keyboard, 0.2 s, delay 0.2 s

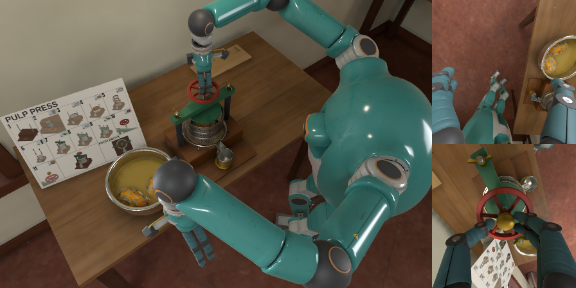R -31 771 759, 0 100 -1, 25 -1 -97, 32, tips 0 -25 146, 12 24 147, -12 24 147. L -60 712 247, 0 100 0, -61 0 79, 126, tips 0 88 137, 12 -87 139, -12 -87 139. Base. Camera 1104, 2 83 56, 100 -2 0

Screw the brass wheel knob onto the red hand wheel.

R> s1 q24 x1
